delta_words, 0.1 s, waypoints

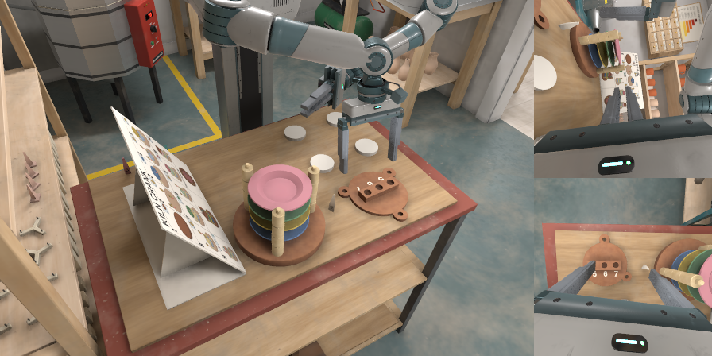R 249 662 727, 8 97 -23, -94 0 -33, 126. L 106 634 914, -63 6 -77, -4 -100 -4, 14. Base. Camera 1640, 0 70 71, 100 1 0

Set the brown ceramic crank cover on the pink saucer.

R right 52 down 64 away 25 tipaway 2 ccw 8 tipleft 1 L right 1 tipnear 1 B500500500
